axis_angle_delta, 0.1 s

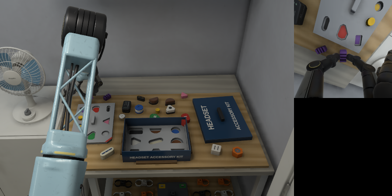R 865 -96 78, 1 1 -100, -20 98 1, 17, tips 0 -21 176, 30 127 155, 0 19 179, -30 121 160. Base. Camera -302 -151 943, 77 -15 -63, -22 -98 -3

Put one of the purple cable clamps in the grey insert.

position: -3.8 3.0 1.0; rotation: 0.51 0.31 0.80 1.9; gripper: 0.2; thumb: 0.0 0.9 -0.3; index: 0.0 0.1 -0.1; middle: 0.0 -1.3 -0.4; ring: 0.0 0.0 -0.1
base: 0.0 0.0 0.0
